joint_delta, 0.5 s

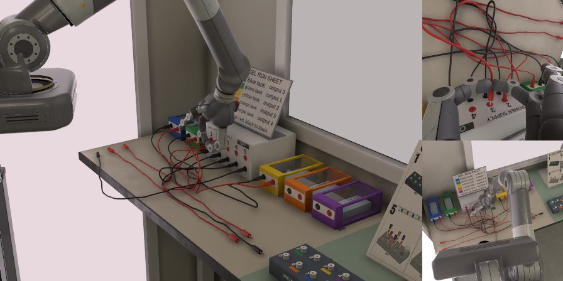R joints -12 55 9 97 11 46 -129, 521 264 887, -25 31 -92, -37 85 39, 0, tips 0 -13 157, 30 98 175, 0 8 160, -30 103 173. Torso joints 887. Base. Camera 293 -1493 1590, 13 92 -36, 99 -14 -1

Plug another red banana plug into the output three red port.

R490582505403464536464500t500505497i500500500m500491495r500506497 B500500500
